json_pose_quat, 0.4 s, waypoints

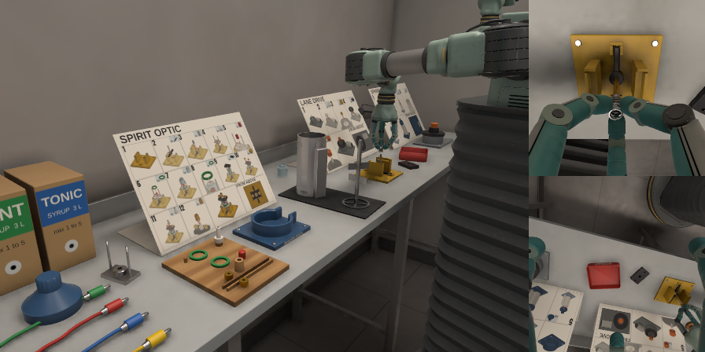R 394 -382 371, 0 0 -100, 0 100 0, 142, tips 0 -82 147, 71 41 147, -71 41 147. L 518 -16 116, 0 1 -100, 71 -70 0, 10, tips 0 12 146, 12 -7 146, -11 -7 146. Base. Camera -372 1109 458, 78 -54 -32, -57 -82 -1
{"right": {"position": [0.394, -0.382, 0.371], "rotation": [0.001, 0.000, -1.000, -0.001], "gripper": 0.142, "thumb": [0.000, -0.082, 0.147], "index": [0.071, 0.041, 0.147], "middle": [-0.071, 0.041, 0.147]}, "left": {"position": [0.518, -0.016, 0.116], "rotation": [0.002, -0.923, -0.385, -0.003], "gripper": 0.010, "thumb": [0.000, 0.012, 0.146], "index": [0.012, -0.007, 0.146], "middle": [-0.011, -0.007, 0.146]}, "base": [0.000, 0.000, 0.000]}

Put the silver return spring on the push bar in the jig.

{"right": {"rotation": [0.000, 0.000, -1.000, -0.001]}, "left": {"position": [0.518, -0.016, 0.110], "rotation": [0.021, -0.923, -0.385, -0.009], "gripper": 0.000, "thumb": [0.000, 0.005, 0.142], "index": [0.001, 0.000, 0.139], "middle": [0.000, -0.002, 0.140]}, "base": [0.000, 0.001, 0.000]}
